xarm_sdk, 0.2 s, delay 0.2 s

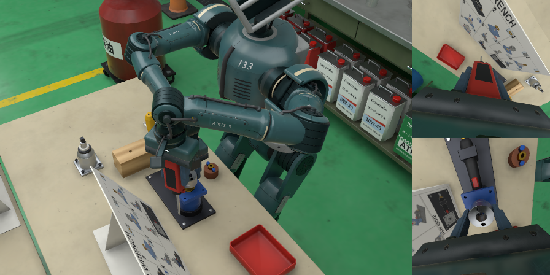R 365 137 140, 0 0 -100, -100 1 0, 49. L 488 300 372, -3 -1 -100, 49 -87 0, 42. Base. Camera 808 954 1163, -39 -62 -68, -85 53 -1
right.set_servo_cartesian([365.0, 136.6, 140.2, 179.8, -0.3, -90.5])
right.set_gripper_position(377)
left.set_servo_cartesian([488.1, 299.8, 372.0, -179.9, 1.6, 29.3])
left.set_gripper_position(324)
base.move(0.0, 0.0, 0.0)

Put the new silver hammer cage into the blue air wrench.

right.set_servo_cartesian([365.4, 136.9, 139.6, 179.9, 0.0, -90.6])
right.set_gripper_position(261)
left.set_servo_cartesian([487.9, 299.0, 373.1, -179.9, 1.6, 29.3])
left.set_gripper_position(207)
base.move(-0.2, 0.0, 0.0)
